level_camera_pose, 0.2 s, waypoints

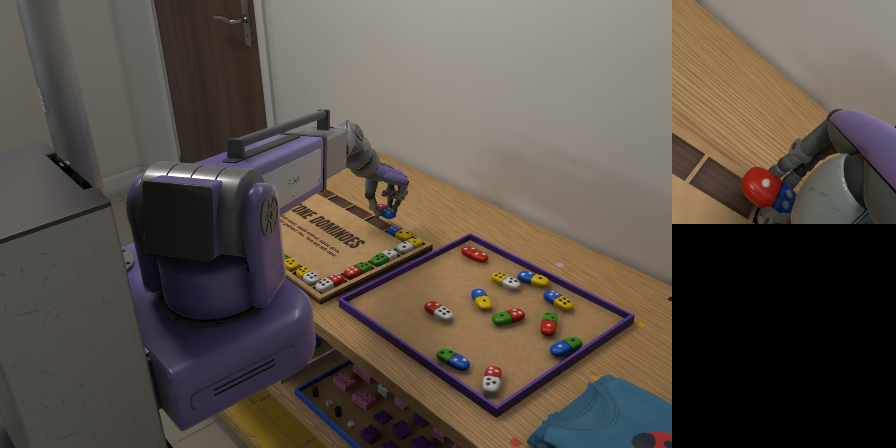R 64 813 1501, 1 100 -1, 83 0 56, 24, tips 15 25 122, 23 64 123, 6 64 122, -8 28 64, -17 31 56. Base. Camera 883, -3 49 87, 100 6 0
R516703625501600499583500556024t500500500i500500500m500500500r500500500l500500500 B500500500

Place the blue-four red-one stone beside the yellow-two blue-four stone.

R513706631500600500580500560009t502513496i499493499m500495498r500500498l500500501
